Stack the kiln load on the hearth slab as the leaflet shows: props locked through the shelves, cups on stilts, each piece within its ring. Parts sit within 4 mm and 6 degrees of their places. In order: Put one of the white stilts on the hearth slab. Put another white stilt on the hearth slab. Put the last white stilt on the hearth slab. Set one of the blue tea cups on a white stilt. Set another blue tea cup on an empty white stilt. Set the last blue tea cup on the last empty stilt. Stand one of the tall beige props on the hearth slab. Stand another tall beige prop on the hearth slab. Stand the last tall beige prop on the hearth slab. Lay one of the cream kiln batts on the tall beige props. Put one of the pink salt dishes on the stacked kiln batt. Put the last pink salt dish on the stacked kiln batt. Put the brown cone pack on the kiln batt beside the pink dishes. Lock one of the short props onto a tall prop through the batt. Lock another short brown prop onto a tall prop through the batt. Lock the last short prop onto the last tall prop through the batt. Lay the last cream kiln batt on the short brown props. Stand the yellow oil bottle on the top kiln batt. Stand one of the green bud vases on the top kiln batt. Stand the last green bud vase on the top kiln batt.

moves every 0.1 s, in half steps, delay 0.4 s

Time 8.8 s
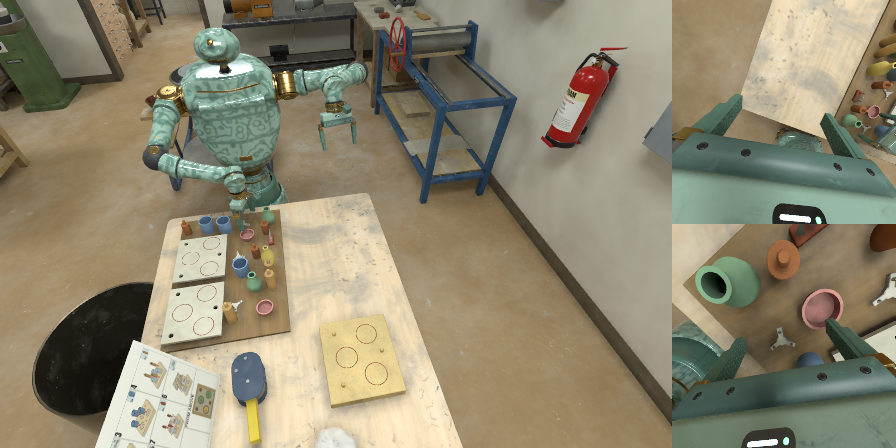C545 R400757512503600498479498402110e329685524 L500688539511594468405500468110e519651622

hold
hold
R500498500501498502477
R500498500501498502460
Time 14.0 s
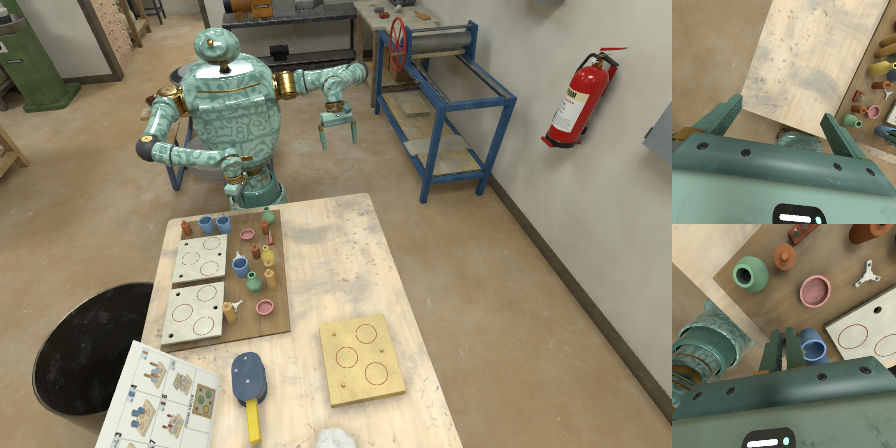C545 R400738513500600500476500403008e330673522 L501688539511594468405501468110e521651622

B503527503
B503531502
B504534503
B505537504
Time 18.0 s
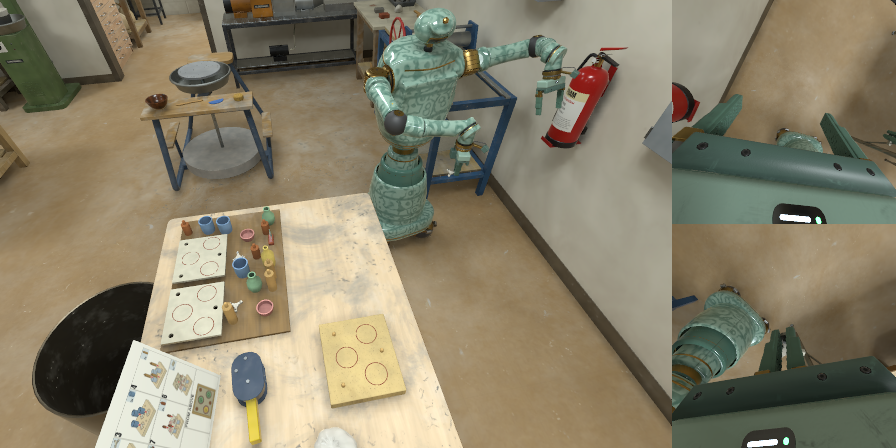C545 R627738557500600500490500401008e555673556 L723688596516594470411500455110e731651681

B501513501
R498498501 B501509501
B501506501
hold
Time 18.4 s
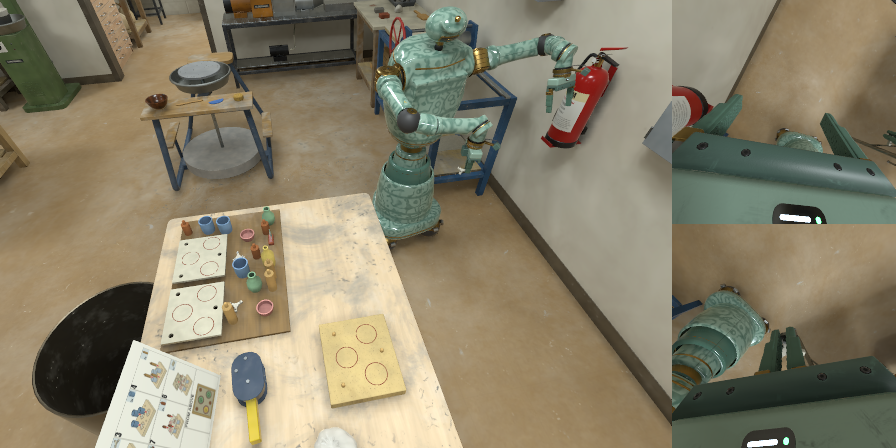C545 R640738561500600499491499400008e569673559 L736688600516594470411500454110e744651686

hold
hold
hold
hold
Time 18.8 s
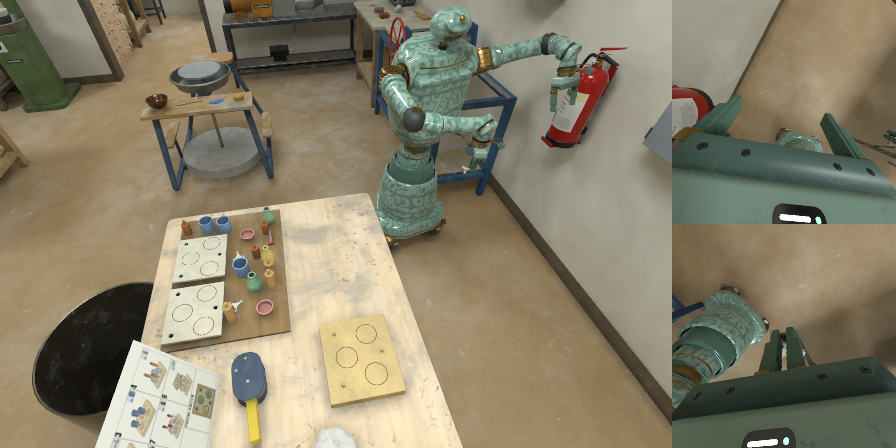C545 R644738562500600499491500400008e572673559 L740688602516594470411500454110e746651687

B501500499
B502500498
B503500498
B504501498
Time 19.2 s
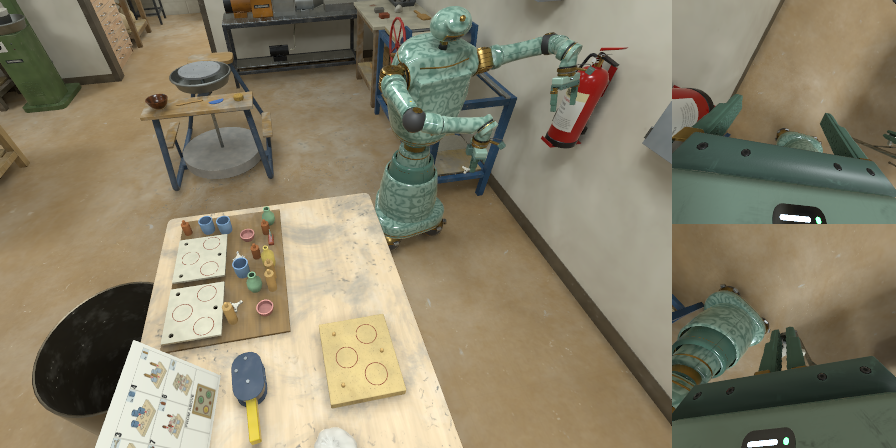C545 R643738562500600500491500400008e572673559 L740688602516594470411500454110e746651687

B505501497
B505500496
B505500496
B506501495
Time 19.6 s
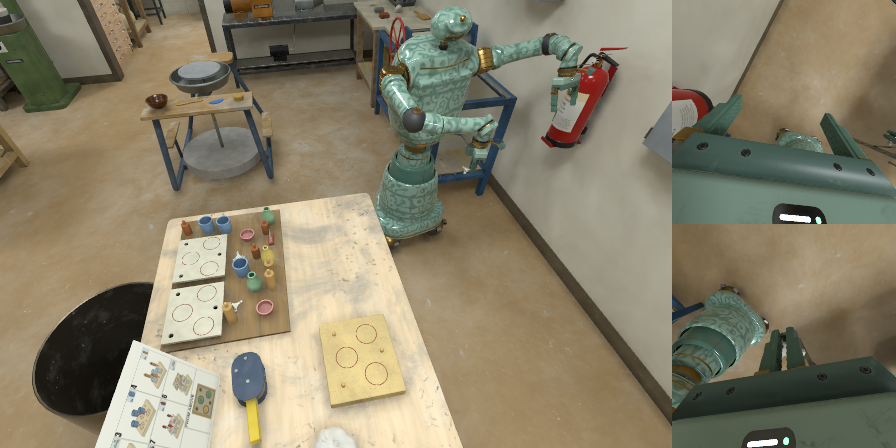C545 R643738561500600500491500400008e572673558 L739688600516594470411500455110e747651685

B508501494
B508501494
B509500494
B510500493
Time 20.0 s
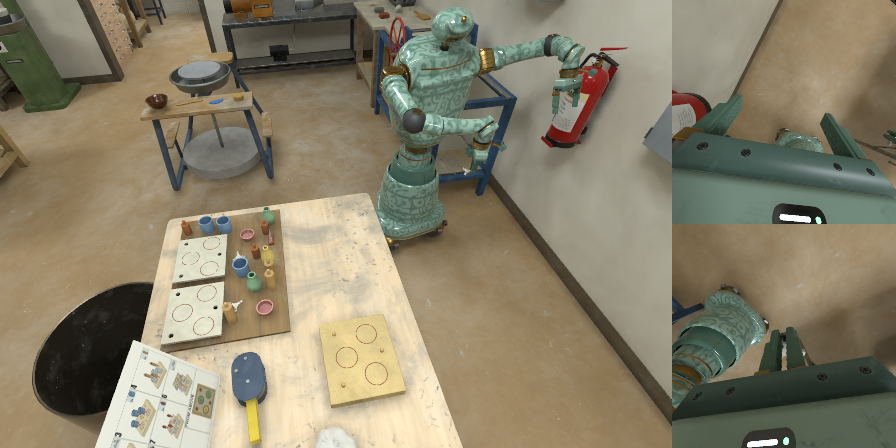C545 R643738558500600500489500401008e571673557 L740688597516594470410501456110e748651681

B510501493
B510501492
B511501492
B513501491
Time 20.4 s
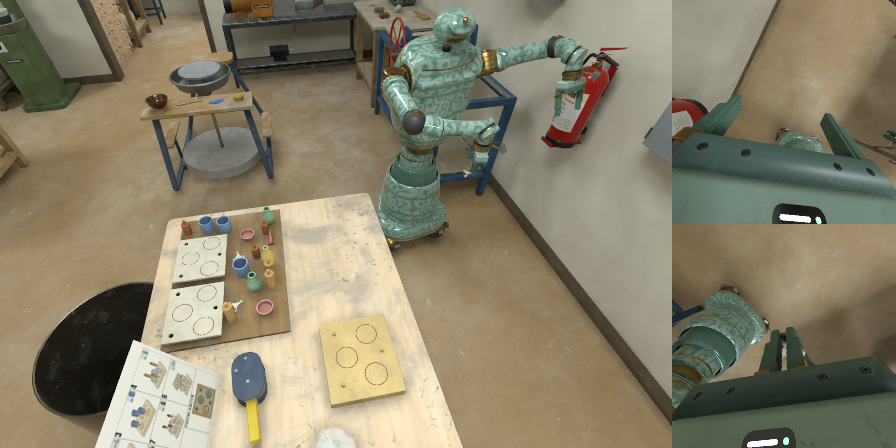C545 R642738554500600499488499401008e571673554 L740688591515594469410500457110e750651675

B513501491
B513501490
B514501489
B515501489
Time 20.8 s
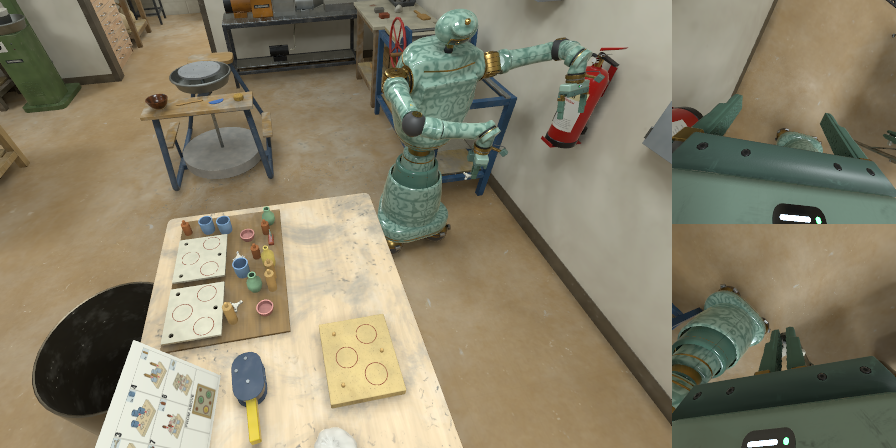C545 R642738550500600499485499401008e570673551 L740688584514594469409500459110e751651669

B516501489
B516502489
B517502488
B517501487
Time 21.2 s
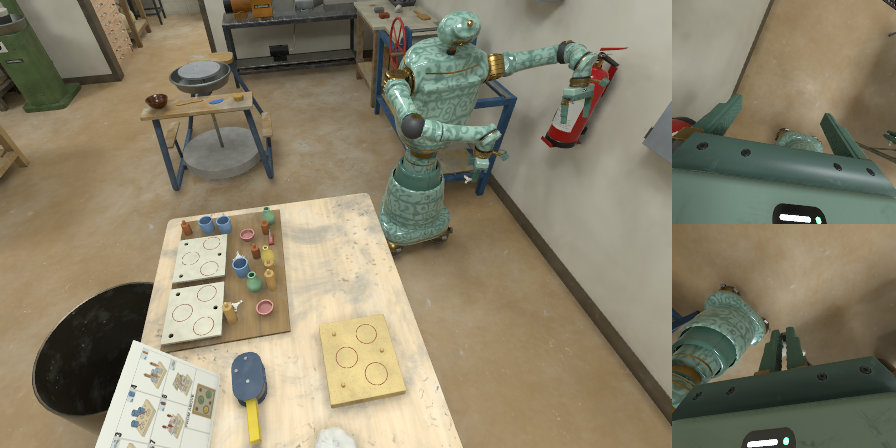C545 R640738543500600499482499402008e569673547 L739688575513594469407500462110e754651659

B518501487
B519501487
B519502486
B519502486
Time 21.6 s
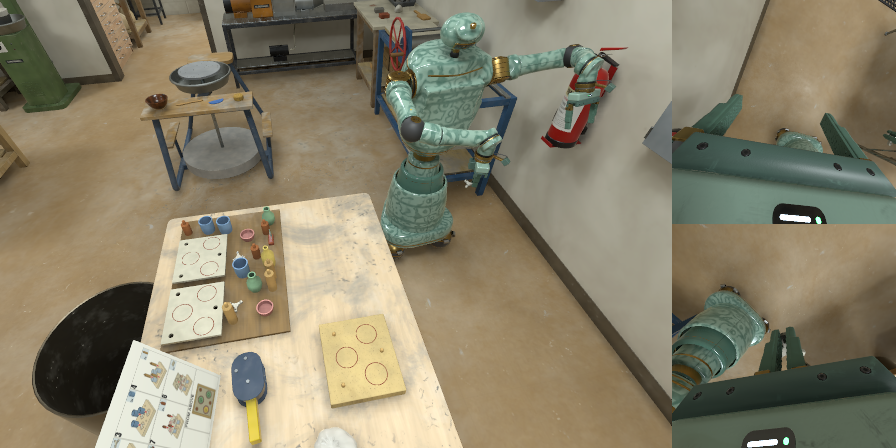C545 R639738535500600499478499402008e567673541 L739688562512594468406500466110e757651644

B520501485
B521501485
B521502485
B522502484
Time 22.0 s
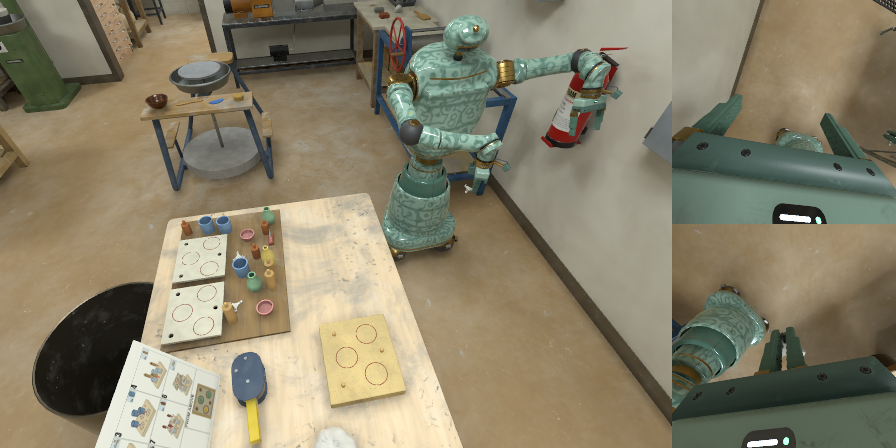C545 R636738526500600500474500403008e565673535 L738688549511594468405500470110e759651631

B522502484
B522502484
B523501483
B524501483
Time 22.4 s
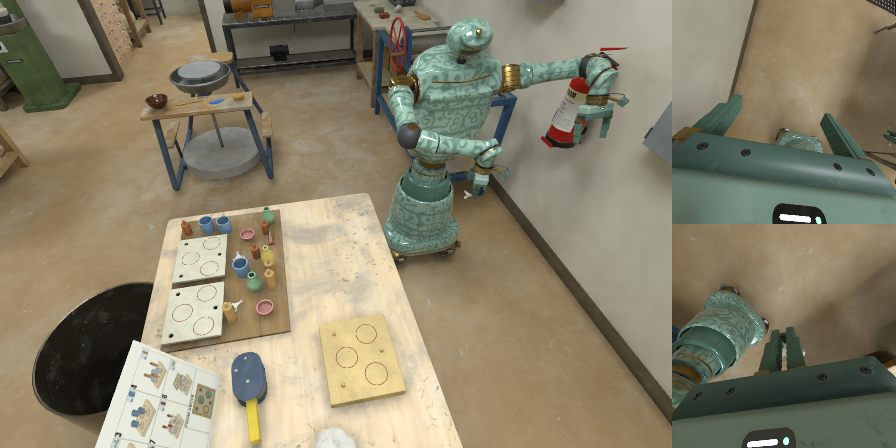C545 R633738518500600500471500404008e563673530 L736688537509594467404501474110e760651619

B524502483
B524502482
B525502482
B525502482
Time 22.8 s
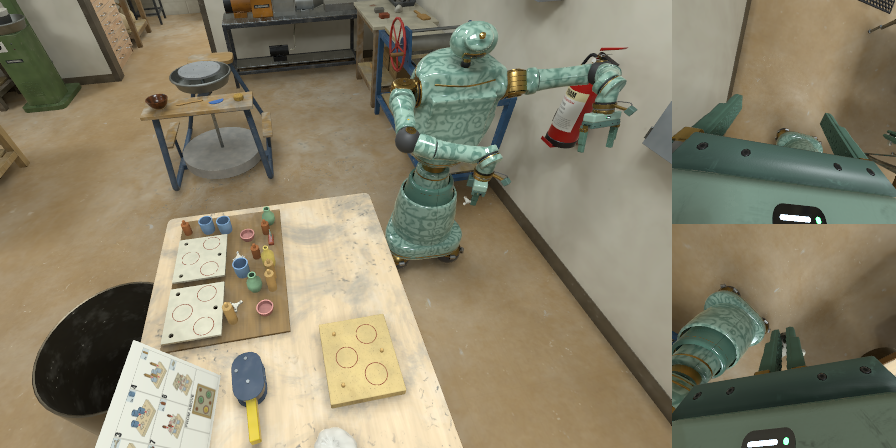C545 R629738506500600499465499406008e559673522 L732688520507594467402500479110e761651598

B525502482
B526502481
B526502481
B526501481
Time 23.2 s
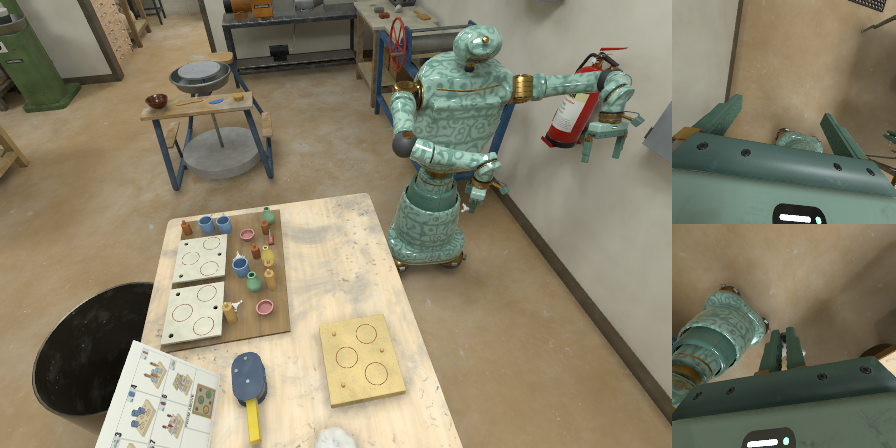C545 R625738497500600499461499408008e556673517 L729688505506594466401500484110e762651584

B526501481
B527502481
B527502480
B527502480
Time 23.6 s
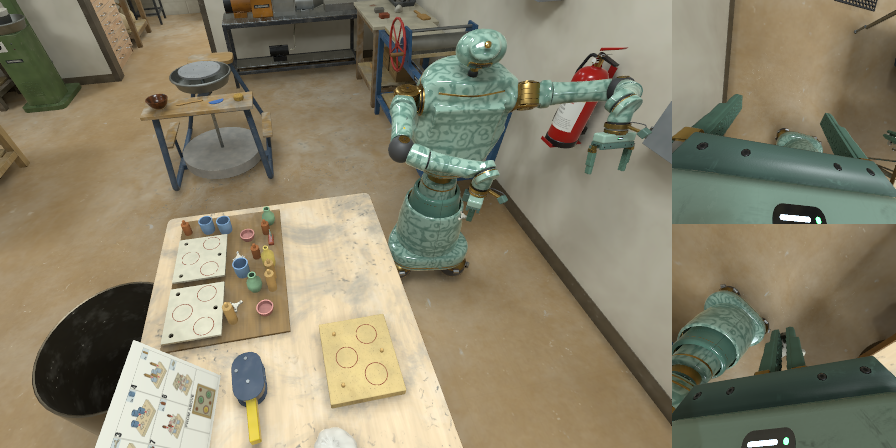C545 R620738486500600500456500410008e552673510 L724688488504594466401500490110e761651565

B528502480
B528502480
B527502480
B528502480
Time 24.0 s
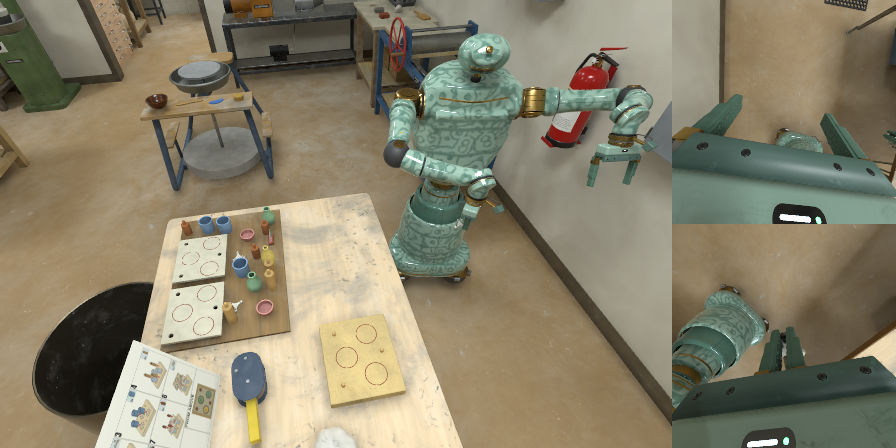C545 R612738473500600500450500414008e546673501 L716688469502594466400500496110e758651541

B528502480
B528502480
B528502480
B528502480
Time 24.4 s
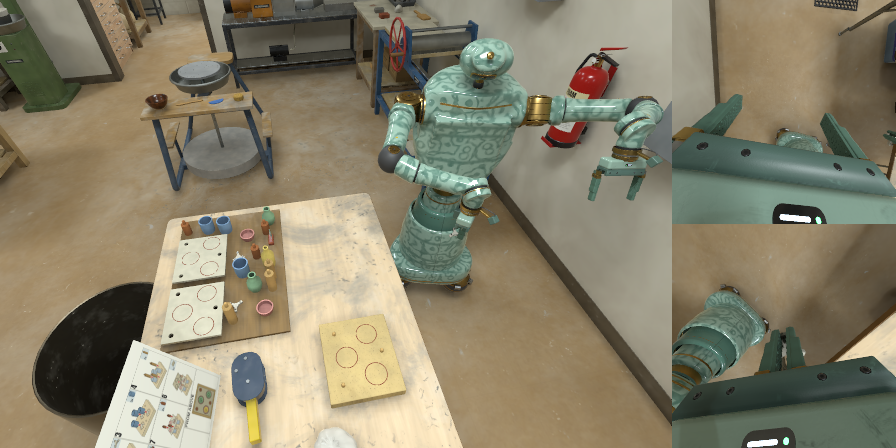C545 R605738462500600500444500417008e540673494 L708688451500594466400500502110e755651521

B528502480
B528502479
B527502479
B527502480
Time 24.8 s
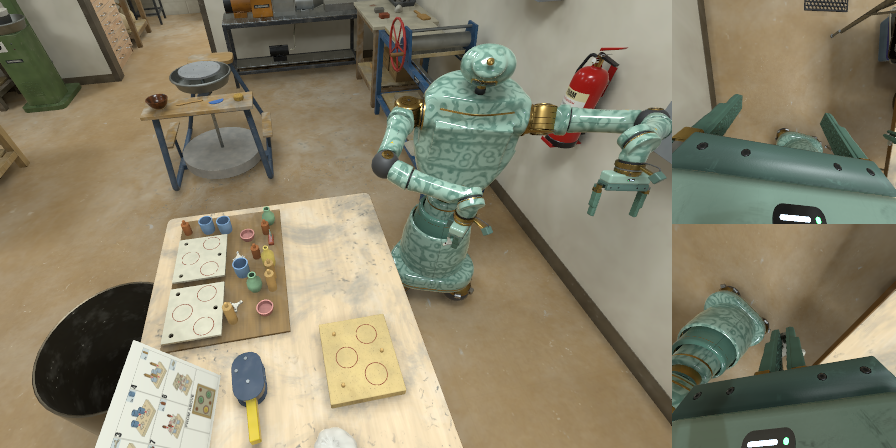C545 R598738453500600500440500420008e536673489 L701688436498594466400500508110e751651505

B528502480
B528502480
B528502480
B528502480
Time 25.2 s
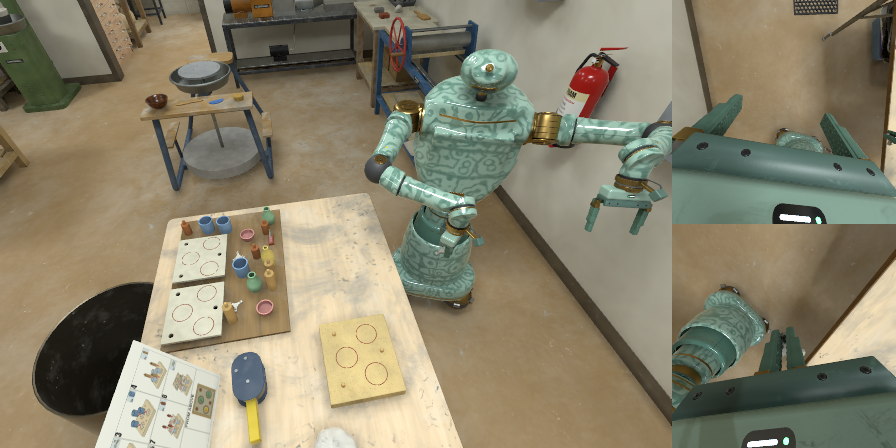C545 R589738443500600500435500424008e529673483 L691688420496594466401500514110e746651486

B527502480
B527502480
B527502480
B527502481
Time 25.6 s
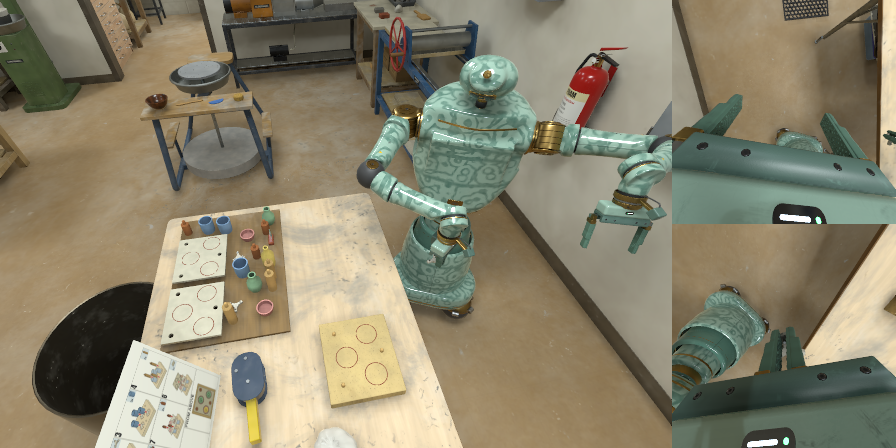C545 R579738432500600500430500429008e521673475 L678688402493594467402500521110e737651461

B527502481
B526501481
B526501481
B526502481
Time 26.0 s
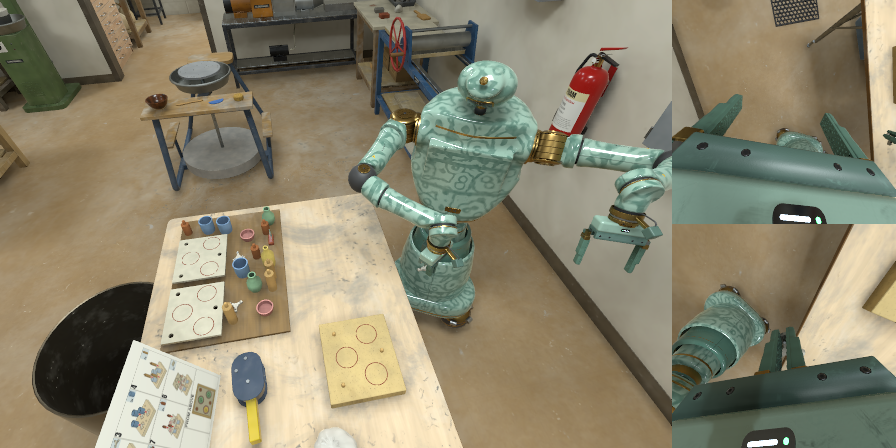C545 R570738424500600500426500433008e516673471 L668688389492594467403500526110e731651448

B525502482
B525502482
B525502482
B525502482
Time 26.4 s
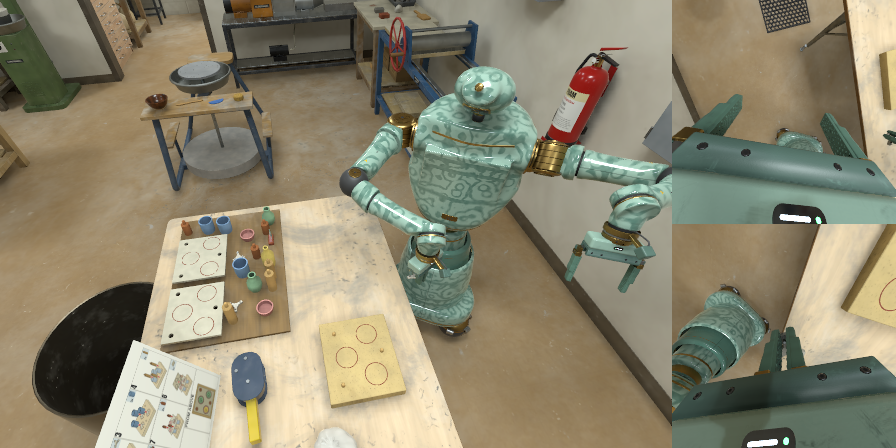C545 R560738416500600500422500437008e509673466 L656688376490594468405500532110e722651430

B524502482
B524502483
B524501483
B523501483
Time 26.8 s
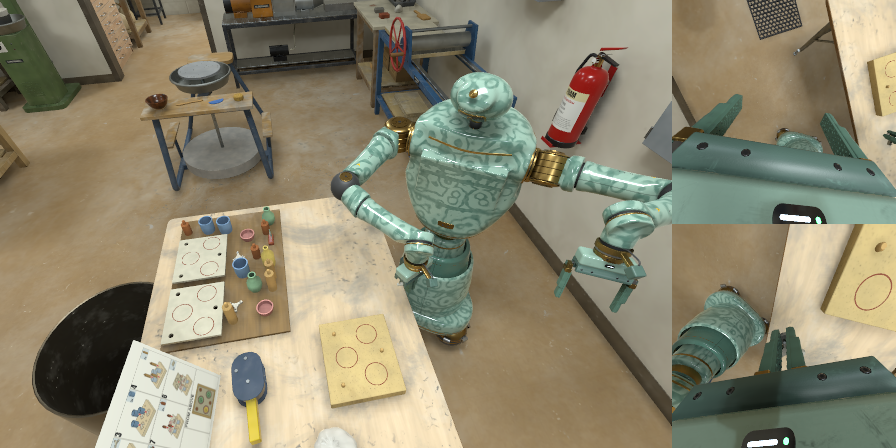C545 R551738409500600500419500441008e502673462 L644688363488594468407500537110e713651414

B522502484
B521502485
B521502484
B521501484
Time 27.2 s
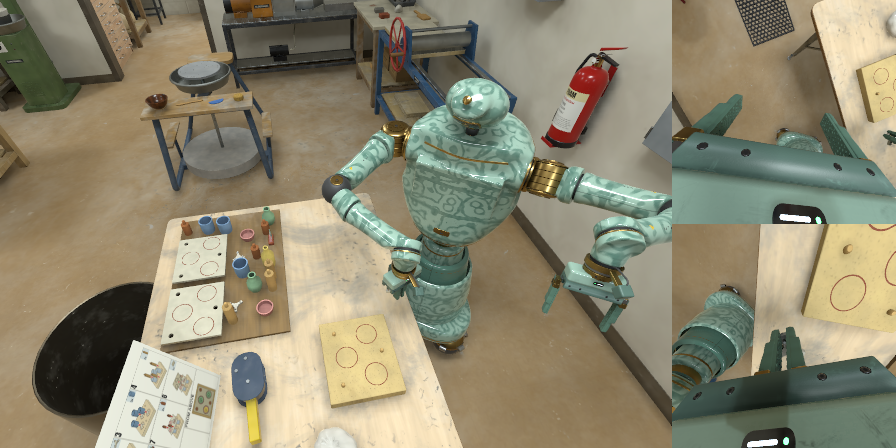C545 R539738402500600500416500446008e493673457 L630688351486594469410500543110e700651396

B521501485
B520502486
B520502486
B519501486
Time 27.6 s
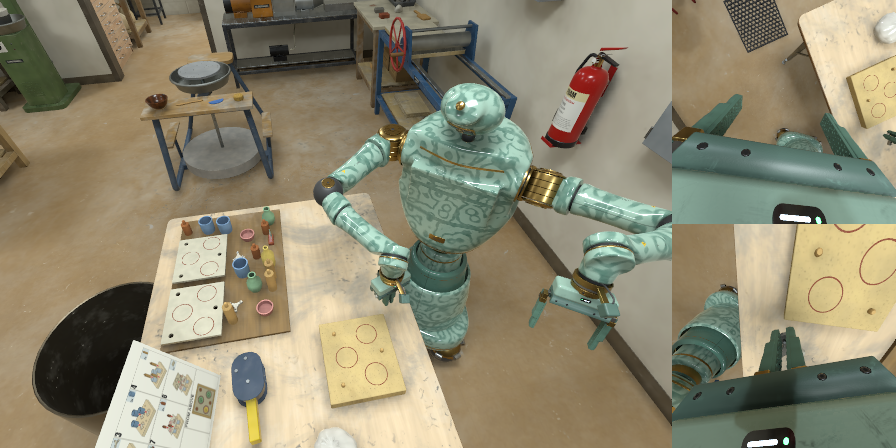C545 R532738398500600500413499450008e489673455 L620688342485594470411500546110e694651386

B518501487
B518501487
B517501488
B516502488
